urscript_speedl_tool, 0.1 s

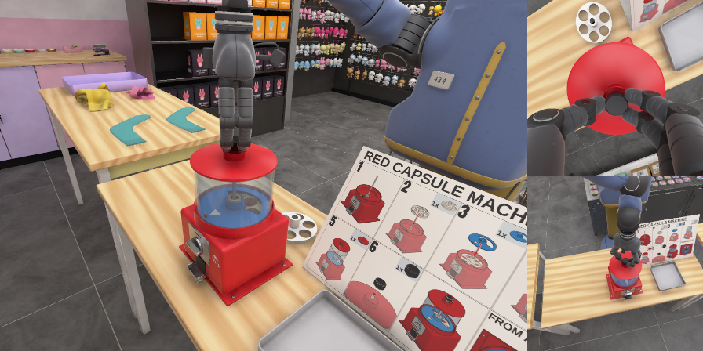R -47 204 523, -1 100 -1, 16 -1 -99, 23, tips 0 -24 176, 15 22 178, -15 21 178. Camera 1243, 2 48 88, 100 -4 0

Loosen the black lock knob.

speedl(in_tool([0.000, 0.000, 0.000, 0.03, 0.01, -1.88]), a=5)
rq_move(241)
set_thumb([0.000, 0.000, 0.000])
set_index([0.000, 0.000, 0.000])
set_middle([0.000, 0.000, 0.000])
